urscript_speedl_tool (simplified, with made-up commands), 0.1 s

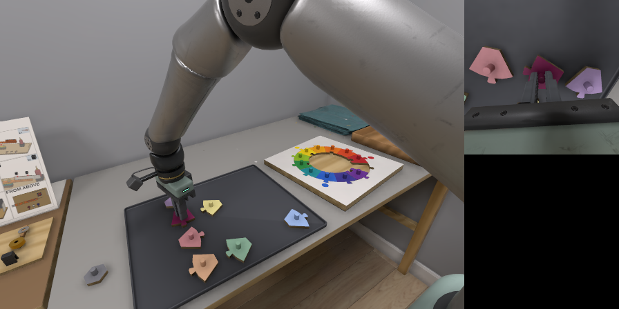R -169 409 447, 0 100 0, -69 0 72, 11. Base. Camera 437, -3 47 88, 100 7 0

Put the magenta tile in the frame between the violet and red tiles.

speedl(in_tool([-0.009, -0.003, -0.045, 0.00, 0.00, 0.00]), a=5)
rq_move(255)
set_base([0.000, 0.000, 0.00])
